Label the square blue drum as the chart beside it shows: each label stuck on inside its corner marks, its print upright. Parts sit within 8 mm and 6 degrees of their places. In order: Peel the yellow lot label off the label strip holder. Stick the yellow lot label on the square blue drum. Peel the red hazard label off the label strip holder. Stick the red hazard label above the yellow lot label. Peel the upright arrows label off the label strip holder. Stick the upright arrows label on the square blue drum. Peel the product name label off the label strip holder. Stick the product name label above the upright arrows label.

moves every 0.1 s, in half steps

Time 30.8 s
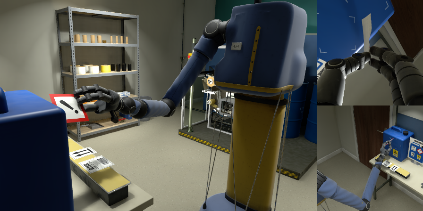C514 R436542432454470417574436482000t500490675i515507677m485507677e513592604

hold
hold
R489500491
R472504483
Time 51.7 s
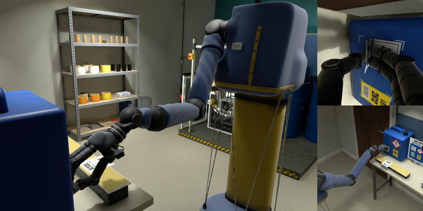C514 R439595394441557442457418463003t500483676i515508675m485508676e547577539

R499502497503500497500t500489501i500519503m500520503
R499500497504500495500t500491500i500520504m500521503
R501500498t500488499i500524504m500525503
R501500498504500495500i500525504m500526504
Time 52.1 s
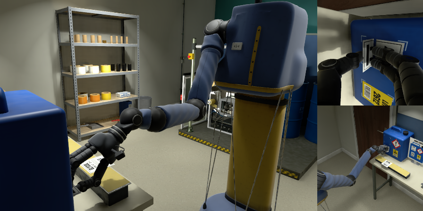C514 R440596395441557443457418463014t500477677i515513675m485513674e547578539

R501500498507500494500t500486500i500529505m500530505
R497498497t500487500i500532506m500533506
R496496494t500499500i500529504m500530504
R494494493t500505500i500527504m500528504
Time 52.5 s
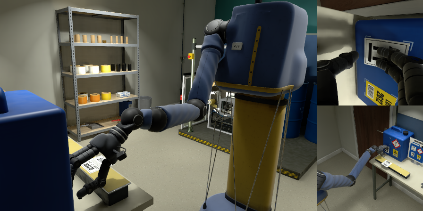C514 R441598396443560444455420461040t500463676i515525676m485525676e548578539

R494492493i500526504m500527504
R494492493t500502500i500513504m500513504
R494496493503500499500i500505502m500506502
R496504494504500495500t500503499i500500501m500501501
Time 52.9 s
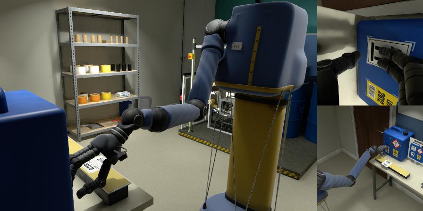C514 R441598396443561444454421460037t500469676i515527677m485527676e548578539

R496510494505500493500t500505499i500499501m500499501
R494516493507500494500t500504499i500500501m500500501
R494510493507500494500t500504500i500499501m500500501
R494512493
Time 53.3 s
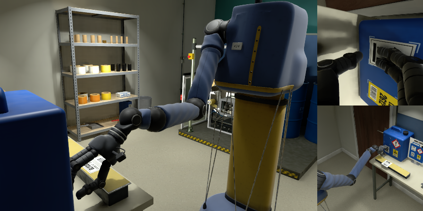C514 R441600396445564446452423458028t500473675i515524676m485524676e547576538

R500512485505500493500t500503500i500500501m500501501
R506506476504500495500i500500501m500501501
R507484479499500502500t500503499i500500501m500501501
R506464487494498508500t500504499i500501500m500501501
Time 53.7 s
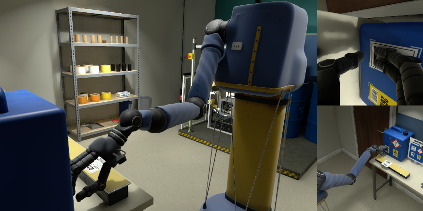C514 R442601394445564446451423459019t500476675i515518676m485518675e547576536

R500444496494498508500t500504500i500502501
R494440504498500505500t500503500i500502501m500503502
R484458517t500503500m500502501
R477486527500500500500t500496502i500506503m500506503
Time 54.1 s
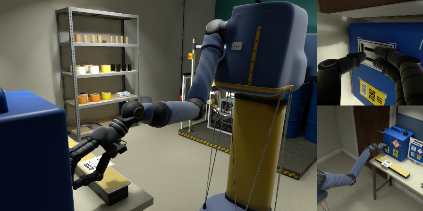C514 R441591395442559444455420461015t500480675i515518676m485518676e546577538

R489502526497500501500i500507503m500507503
R510512522496500505500i500507502
R530520526495500507500
R537526531495500507500i500500499m500500499
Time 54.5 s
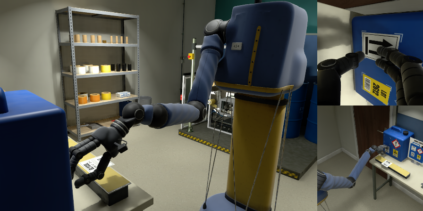C514 R442594400441557443457418463026t500476677i515524679m485524679e550583544

R525516522496500505500i500498499m500499499
hold
R503498499m500499500
hold
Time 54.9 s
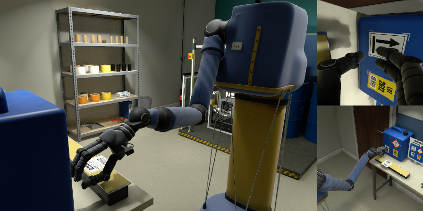C514 R445596403440555441459416464025t500476677i515523678m485523678e552586547

R506496507
R514488543499500502500
R521482581498502504500
R526478599498502504500
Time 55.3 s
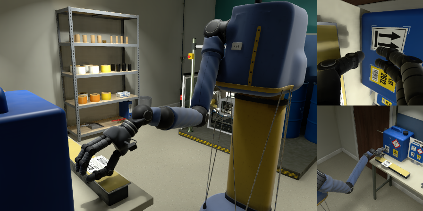C514 R447594412439554441459416465024t500476677i515523678m485522678e555592554

R526476599498500504500
R526478599498500504500
R525482598498500504500
R523488597498502504500
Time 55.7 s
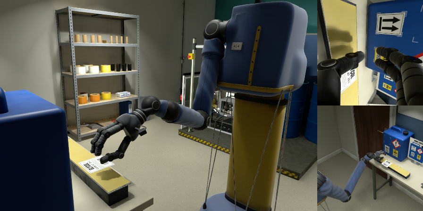C514 R453590434438551440462414466024t500476677i515523678m485522678e561603571

R518496598498502504500
R513510595498500504500
R509524589498500504500
R502540586498502505500
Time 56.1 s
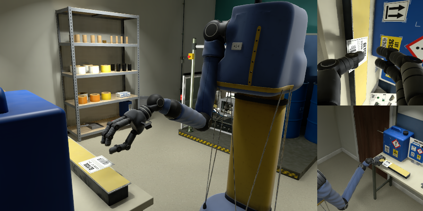C514 R456592455437549440463413467024t500476677i515523678m485522678e568610588

R496550579
R487556553
R479554523499500502500
R471542496
